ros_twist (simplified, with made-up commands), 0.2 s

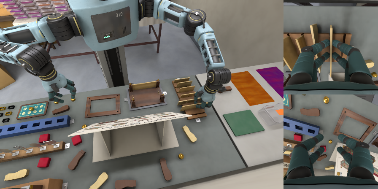R 313 -340 181, 0 0 -100, 0 100 0, 33, tips 19 -25 131, 19 25 131, -19 25 131, -19 -25 131. L 606 265 55, 0 0 -100, 95 -30 0, 3, tips 18 10 131, 19 -9 132, -19 -10 131, -19 10 131. Base. Camera 786 -194 691, -50 27 -82, 47 88 -1

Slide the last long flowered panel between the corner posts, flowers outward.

right_twist: {linear: {x: 0.000, y: 0.000, z: 0.000}, angular: {x: 0.00, y: 0.00, z: 0.00}}
right_gripper: {position: 0.033}
right_thumb: {thumb_x: 0.000, thumb_y: 0.000, thumb_z: 0.000}
right_index: {index_x: 0.000, index_y: 0.000, index_z: 0.000}
right_middle: {middle_x: 0.000, middle_y: 0.000, middle_z: 0.000}
right_ring: {ring_x: 0.000, ring_y: 0.000, ring_z: 0.000}
left_twist: {linear: {x: -0.001, y: -0.001, z: 0.013}, angular: {x: 0.00, y: 0.00, z: 0.00}}
left_gripper: {position: 0.002}
left_thumb: {thumb_x: 0.000, thumb_y: 0.016, thumb_z: 0.001}
left_index: {index_x: 0.000, index_y: -0.013, index_z: -0.004}
left_middle: {middle_x: 0.000, middle_y: -0.015, middle_z: 0.001}
left_ring: {ring_x: 0.000, ring_y: 0.006, ring_z: 0.001}
cmd_vel: {linear: {x: 0.000, y: 0.000}, angular: {z: 0.00}}
